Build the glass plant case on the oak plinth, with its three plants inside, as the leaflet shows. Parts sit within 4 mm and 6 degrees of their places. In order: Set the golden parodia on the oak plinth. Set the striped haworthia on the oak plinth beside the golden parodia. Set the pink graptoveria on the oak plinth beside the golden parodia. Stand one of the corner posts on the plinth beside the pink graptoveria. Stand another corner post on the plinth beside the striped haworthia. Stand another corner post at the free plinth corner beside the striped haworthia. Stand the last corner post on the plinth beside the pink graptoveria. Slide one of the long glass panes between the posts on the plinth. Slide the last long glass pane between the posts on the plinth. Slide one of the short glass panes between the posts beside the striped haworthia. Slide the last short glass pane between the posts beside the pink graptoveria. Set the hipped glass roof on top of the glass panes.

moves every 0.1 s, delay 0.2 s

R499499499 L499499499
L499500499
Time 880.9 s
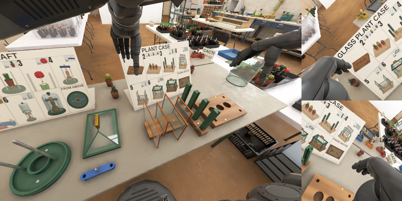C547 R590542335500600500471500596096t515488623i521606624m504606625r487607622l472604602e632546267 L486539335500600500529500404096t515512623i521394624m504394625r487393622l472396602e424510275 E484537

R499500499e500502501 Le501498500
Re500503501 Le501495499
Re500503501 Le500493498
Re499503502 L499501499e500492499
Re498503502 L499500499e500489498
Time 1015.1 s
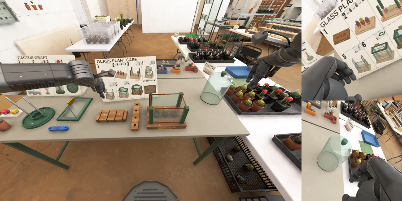C545 R603557340500600500546500589016t515525624i515569626m506543574r490540566l478539560e632530254 L427591360497600504539505408031t515477625i521430625m504430625r487430622l473428609e384527278 E499540

L463507504500481500500
L463507504500482500500
L463507504500482501500
L462507504500481501500
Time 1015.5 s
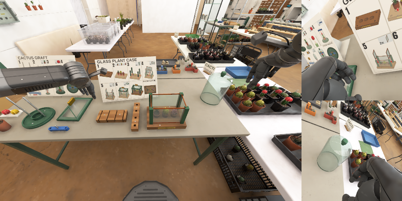C545 R603557341500600500546500589016t515525624i515569626m506543574r490540566l478539560e632530254 L411595362497600503563504422031t515477625i521430625m504430625r487430622l473428609e383530278 E499540

L463507504501481500500
L463507504501481500500e500511504
L462507503500481500500
L463507503500481500500
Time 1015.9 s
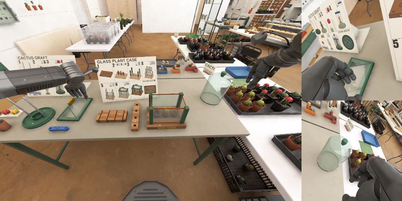C545 R603557341500600500546500589016t515525624i515569626m506543574r490540566l478539560e632530254 L394598364496600503582505443031t515477625i521430625m504430625r487430622l473428609e382534279 E499540

L464506504501481501500
L464507504500482501500
L466507504500483500500
L474505503501487500500
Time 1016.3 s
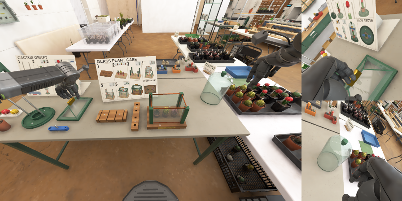C545 R603556340500600500546500589016t515525624i515569626m506543574r490540566l478539560e632530254 L378601365495600501595505469031t515477625i521430625m504430625r487430622l473428609e384538282 E499540

L482502501501491501500e506502507
L491500500500495501500
hold
L500499499500500500500
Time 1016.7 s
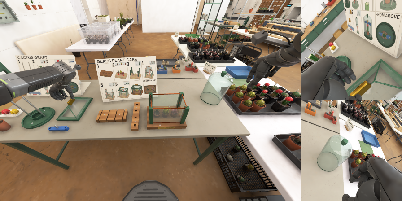C545 R603557340500600500546500589016t515525624i515569626m506543574r490540566l478539560e633530253 L368604366495600500599505487031t515477625i521430625m504430625r487430622l473428609e387540285 E499540

hold
hold
L500499499
L501499499
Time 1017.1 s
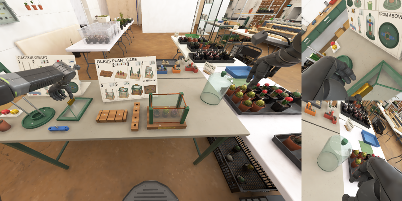C545 R603557340500600500546500589016t515525624i515569626m506543574r490540566l478539560e632530254 L368604367495600500599505487031t515477625i521430625m504430625r487430622l473428609e387540286 E499540

L502499499
hold
hold
hold
L500509499t500494500i500505500m500505500r500505500l500505500
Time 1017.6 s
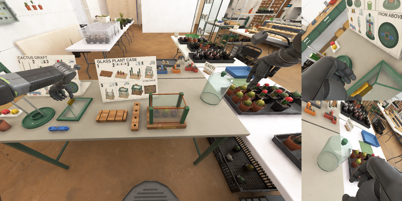C545 R603557340500600500546500589016t515525624i515569626m506543574r490540566l478539560e632530254 L368604367495600500599505487031t515477625i521430625m504430625r487430622l473428609e387540286 E499540

L500518499
L500520499t500494500i500505500m500505500r500506500l500505500
L500517499t500495500i500506500m500505500r500506500l500505500
L500510499t500496500i500505500m500505500r500506500l500505500
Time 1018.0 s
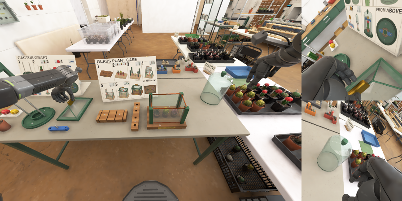C545 R603557340500600500546500589016t515525624i515569626m506543574r490540566l478539560e632530254 L368610367495600500599505487021t515471625i521435626m504435625r487435622l473432609e387543286 E499540

Lt500495500i500506500m500505500r500506500l500505500
Lt500495500i500506500m500505500r500506500l500505500
Lt500499500i500506500m500505500r500506500l500505500
Li500501499m500505499r500506500l500505500
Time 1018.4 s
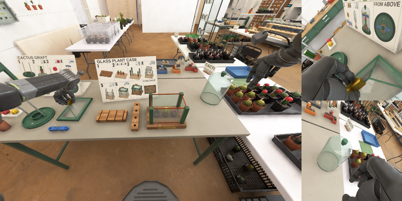C545 R603557340500600500546500589016t515525624i515569626m506543574r490540566l478539560e632530254 L368613367495600500599505487010t515467625i521441626m504441626r487443622l472439609e388544287 E499540

Lm500506500l500505500
L500500499t500490497i499506498m500501499l500506500
Lt501483495i499510498m500501499r501503499
Lt501478493i499512497m500503498r501504498
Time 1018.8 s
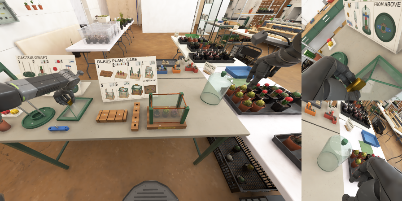C545 R603557340500600500546500589016t515525624i515569626m506543574r490540566l478539560e633530254 L368613367495600500599505487009t515467625i521443625m504445626r487447622l472446609e388544287 E499540

Lm500504498
L500498499t501480493
L500489499
L503479499500501500500t501481493
L515469497501505500500e496481493
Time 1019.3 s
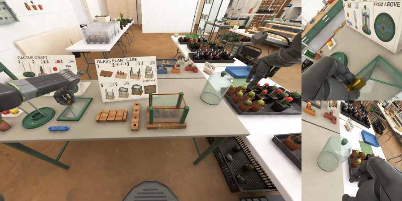C545 R603557340500600500546500589016t515525624i515569626m506543574r490540566l478539560e632530254 L368612367495600500599505487007t516466625i521443626m504444625r487447622l472448609e387544287 E499540

L528463495501510500500
L537460494500513500500
L540461494500514500500
L541462494500514500500
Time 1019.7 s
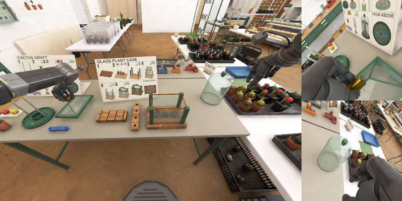C545 R603557340500600500546500589016t515525624i515569626m506543574r490540566l478539560e633530253 L377600366495600502597505477007t516465625i521443627m504444625r487447622l472448609e385536282 E499540

L541462494500514500500e501480493
L542463494500515499500
L543466493499515499500
L545469493499515500500
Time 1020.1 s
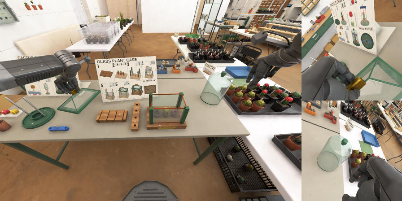C545 R603557340500600500546500589016t515525624i515569626m506543574r490540566l478539560e633530254 L394584364495600503590506457007t516465625i521443627m504444625r487447622l472448609e385528279 E499540

L547472493500515500500e509485502
L549476493500515499500e511484503
L551479492500515499500e513486506
L551483492500515500500e514489508
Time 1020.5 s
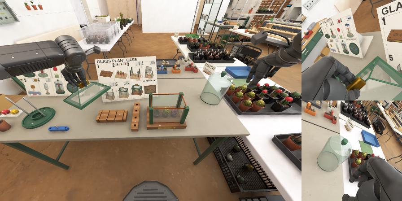C545 R603557340500600500546500589016t515525624i515569626m506543574r490540566l478539560e632530254 L415572361496600504578506437007t516465625i521443627m504444625r487448622l472448609e389521280 E499540

L552487492500515500500e516490509
L552492492500515499500e518492511
L553495492500515499500t499481493i499513495r500503499e520492512
L553496492501514499500e522493513
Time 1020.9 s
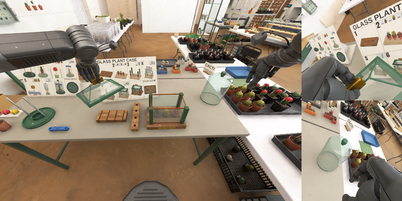C545 R603557340500600500546500589016t515525624i515569626m506543574r490540566l478539560e632530254 L437566359497600504562505421007t516465625i521443627m504444625r487448622l472448609e396517285 E499540

L553497491500514500500e524494514
L554497491500515500500e525495514
L553497492500515499500e527495513
L552497492500514499500e527496512
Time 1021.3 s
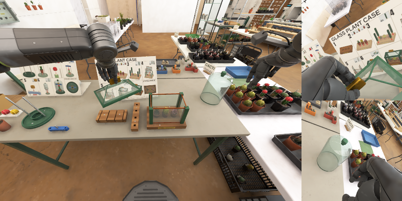C545 R603557340500600500546500589016t515525624i515569626m506543574r490540566l478539560e632530254 L461565356498600505543505410007t516465625i521443626m504444625r487447622l472448609e406514291 E499540

L553496492500514499500e528497512
L552496492500514499500e530497511
L552498492500514499500e532497510
L552498492501514500500
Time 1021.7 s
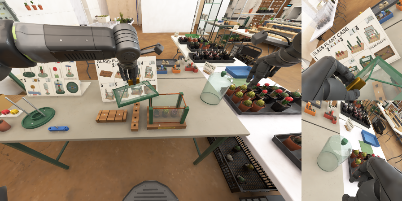C545 R602557340500600500546500589016t515525624i515569626m506543574r490540566l478539560e632530254 L485565353499600505523505403007t516465625i521443626m504444625r487447622l472448609e418513296 E499540

L552497492501514499500
L552496492500514499500
L548498492500514499500
L535504494501510499500e525503504
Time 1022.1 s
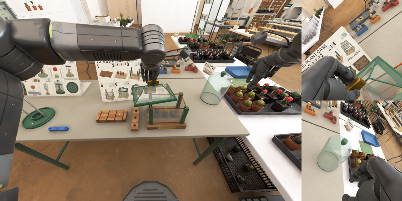C545 R602557340500600500546500589016t515525624i515569626m506543574r490540566l478539560e632530254 L508565351501600505501505400007t516465625i521443626m504444625r487447622l472448609e433514301 E499540

L519510496501506499500
L506511498
L500510498
L498504499500500500500
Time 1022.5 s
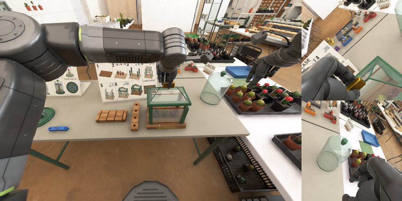C545 R602557340500600500546500589016t515525624i515569626m506543574r490540566l478539560e631530254 L521568349502600505488506401007t516465625i521443626m504444625r487447622l472448609e439516302 E499540

L499500499
Lt498482493i500512495m500503498r501504498
hold
hold
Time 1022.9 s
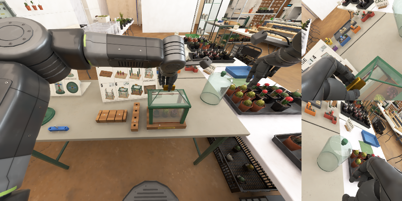C545 R602557340500600500546500589016t515525624i515569626m506543574r490540566l478539560e632530254 L522570349502600505488505401007t516465625i521443626m504444625r487447622l472448609e440516303 E499540

hold
L497497499
hold
hold
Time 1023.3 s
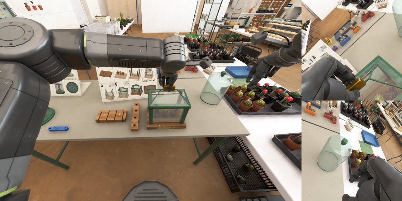C545 R602557340500600500546500589016t515525624i515569626m506543574r490540566l478539560e632530254 L522570349502600505488505401007t515466625i521444626m504445625r487448622l472448609e440516303 E499540

hold
L499498498500499500500
L499499498500498501500i499510496m500502499
L500500499500498501500
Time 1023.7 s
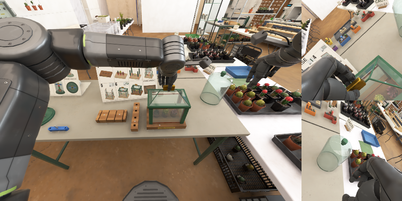C545 R602557340500600500546500589016t515525624i515569626m506543574r490540566l478539560e632530254 L521570349502600505488505401007t515466625i521444626m504445625r487448622l472448609e440516303 E499540

L500501499500498500500
hold
hold
hold
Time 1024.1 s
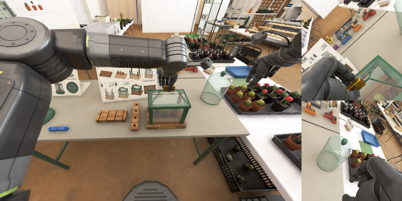C545 R602557340500600500546500589016t515525624i515569626m506543574r490540566l478539560e632530254 L522571349501600505491505401007t515466625i521443626m504444625r487448622l472448609e441517303 E499540

L499499498500501500500
L499501498
L499503498500501500500
L499503499
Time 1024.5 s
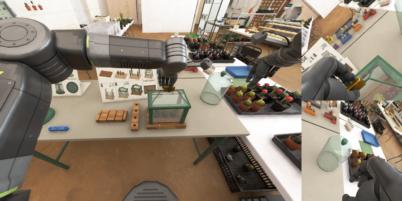C545 R602557340500600500546500589016t515525624i515569626m506543574r490540566l478539560e632530254 L522572349501600505490505401007t515466625i521443626m504444625r487447622l472448609e441517303 E499540

L499504499
L499505499
hold
hold
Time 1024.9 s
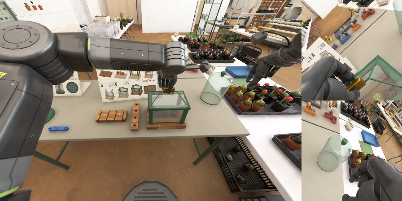C545 R602557340500600500546500589016t515525624i515569626m506543574r490540566l478539560e632530254 L522574349501600505490505401007t515466625i521443626m504444625r487447622l472448609e441518304 E499540

hold
L499500499t499486496i499508498m500502500r501503498
Lt500495499i500503499m500501500r500501500
Lt500501500i500499500m500499500r500499500l500499500
Lt500501500i500499500r500499500l500498500
Lt500502500i500498500m500498500r500498500l500497500
L499497498t500502500i500498500m500497500r500497500l500497500
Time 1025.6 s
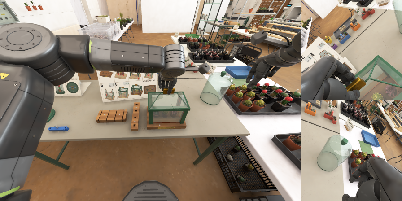C545 R602557340500600500546500589016t515525624i515569626m506543574r490540566l478539560e632530254 L522575349501600505490505401010t515467625i521442626m504444625r487446622l472448609e441519304 E499540

L499490498t500505499i500494499m500494500r500493500l500494500
L497481499t500509499i500489499m500489500r501490499l500485500
L491476499t500513499i500485499m500485500r501486499l500484500e495487494
L483476499500499500500t500514500i500485500m500484500r500484500l500483501
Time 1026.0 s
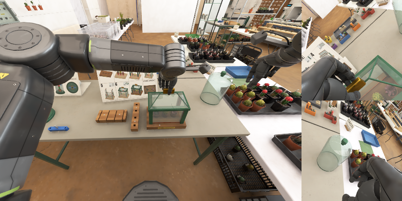C545 R602557340500600500546500589016t515525624i515569626m506543574r490540566l478539560e632530254 L522572348501600505490505401018t515471624i521438626m504439625r487441622l472442609e440517303 E499540

L468482499500498500500t500509500r500488500l500487500
L455492498499498500500r500491500l500491499
L449496499499498500500r500495500
L450497499498497500500e461500489
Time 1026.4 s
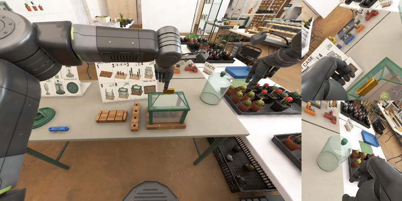C545 R602557341500600500546500589016t515525624i515569626m506543574r490540566l478539560e631530254 L512565349501600505492505400049t515485624i521421625m504422625r488424621l472421610e429514300 E499540

L450498499498496501500e462499486
L451499498498496501500e462502485
L450501498498497500500e461506484
L450503498499497500500
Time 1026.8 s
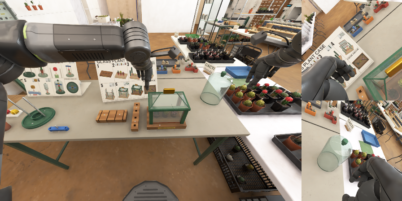C545 R602557340500600500546500589016t515525624i515569626m506543574r490540566l478539560e632530254 L490564348500600503496503400050t515486624i521421625m504421625r488420622l472419609e411514294 E499540

L451506499499497501500
L457508499499497501500
L468508499499498500500
L479508499
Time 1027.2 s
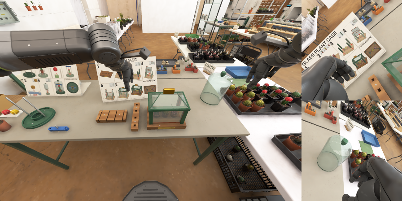C545 R602557341500600500546500589016t515525624i515569626m506543574r490540566l478539560e632530254 L470566348500600501501501400050t515486624i521421625m504421625r488420622l472418609e396519287 E499540

L490504499
L497501499
L499499499
hold
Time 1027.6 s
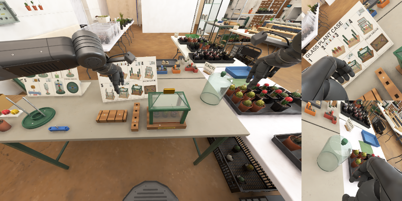C545 R603557341500600500546500589016t515525624i515569626m506543574r490540566l478539560e632530254 L462569347500600500502500400050t515486624i521421625m504421625r488420622l472418609e392522284 E499540

hold
hold
hold
hold
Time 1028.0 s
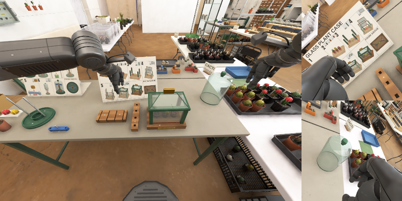C545 R603557341500600500546500589016t515525624i515569626m506543574r490540566l478539560e632530254 L462569347500600500502500400050t515486624i521421625m504421625r488420622l472418609e392522284 E499540

hold
hold
hold
hold
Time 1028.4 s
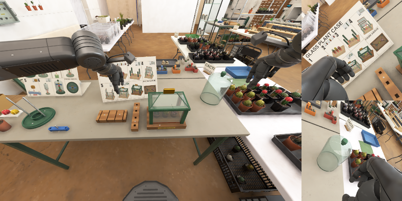C545 R603557341500600500546500589016t515525624i515569626m506543574r490540566l478539560e632530254 L462569347500600500502500400050t515486624i521421625m504421625r488420622l472418609e392522284 E499540

done
